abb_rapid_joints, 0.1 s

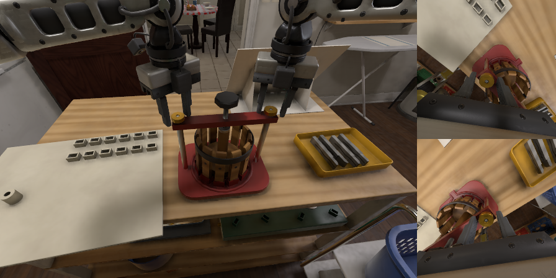R joints 118 24 -114 84 -64 81 64, 489 -110 219, 0 0 -100, -19 -98 0, 44. L joints 103 32 -90 97 -78 95 -66, 441 112 220, 0 0 -100, 74 -67 0, 45. Torso joints 476. Base. Head 5 44. Camera 122 8 462, 71 7 -70, 10 -100 0
T_ROB_R: MoveAbsJ [117.8,24.1,-114.5,84.4,-63.6,81.1,63.9], vmax, fine, tool0;
T_ROB_R: g_MoveTo 43.6;
T_ROB_L: MoveAbsJ [103.2,32.2,-90.5,97.4,-78.0,95.2,-66.5], vmax, fine, tool0;
T_ROB_L: g_MoveTo 45.3;
Set_torso [475.5];
Set_base [0.0,0.0,0.0];
Set_head [5.5,44.1];

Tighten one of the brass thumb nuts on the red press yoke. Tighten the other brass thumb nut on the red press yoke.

T_ROB_R: MoveAbsJ [117.9,24.1,-114.5,84.4,-63.5,81.1,64.5], vmax, fine, tool0;
T_ROB_R: g_MoveTo 51.1;
T_ROB_L: MoveAbsJ [103.3,32.2,-90.5,97.4,-78.1,95.2,-67.0], vmax, fine, tool0;
T_ROB_L: g_MoveTo 50.7;
Set_head [5.6,44.1];
